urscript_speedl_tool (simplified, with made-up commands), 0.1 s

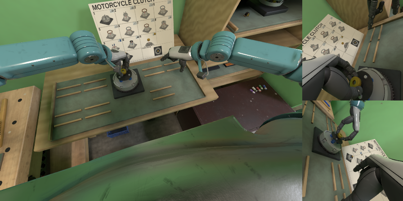R 99 405 403, -10 95 30, -87 -23 44, 64, tips 15 -7 124, 15 100 125, 7 44 74. L -133 416 372, -1 100 -1, -35 -1 -94, 22, tips 16 -29 124, 24 -66 125, 6 -66 124. Base. Camera 531, 0 89 46, 100 0 0

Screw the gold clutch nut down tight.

right: speedl(in_tool([0.000, 0.000, 0.000, 0.00, 0.00, 0.00]), a=5)
right: rq_move(86)
right: set_thumb([0.000, 0.000, 0.000])
right: set_index([0.000, 0.000, 0.000])
right: set_middle([0.000, 0.000, 0.000])
left: speedl(in_tool([0.000, 0.000, 0.000, -0.02, 0.00, 1.44]), a=5)
left: rq_move(236)
left: set_thumb([0.000, 0.000, 0.000])
left: set_index([0.000, 0.000, 0.000])
left: set_middle([0.000, 0.000, 0.000])
set_base([0.000, 0.000, 0.00])
